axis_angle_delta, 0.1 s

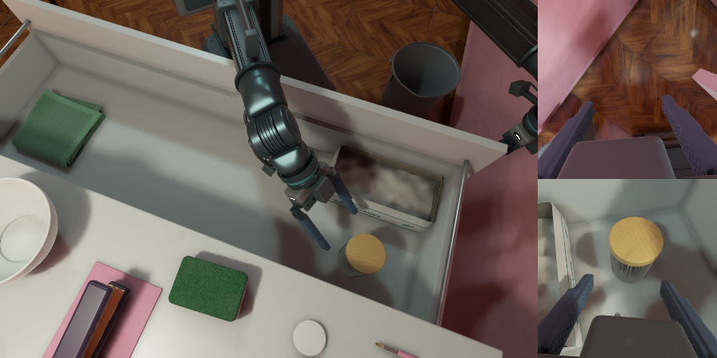R 797 -195 95, 61 29 -73, 44 -90 1, 79. L 792 222 32, 0 0 -100, 0 -100 0, 80. Camera 876 -373 707, -33 15 -93, 41 91 0

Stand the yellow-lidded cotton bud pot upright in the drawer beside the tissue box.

right position: 1.1 0.0 -2.2; rotation: -0.38 0.92 -0.13 8.3; gripper: 8.0
left position: 0.0 0.0 0.0
